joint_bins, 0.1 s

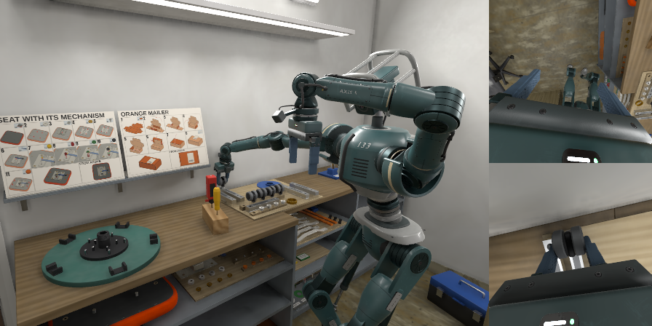R joints 83 58 -112 26 105 -63 36, 474 -716 864, 9 -24 -97, -92 -38 1, 47. L joints 143 39 -119 92 129 -97 45, 431 213 1202, 0 0 -100, 0 -100 0, 110. Torso joints 388. Base. Camera 794 935 1408, -26 -93 -25, -96 26 1

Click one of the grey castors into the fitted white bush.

119 120 133 111 135 127 118 87 127 126 128 127 128 128 128 255 128 128 128 128
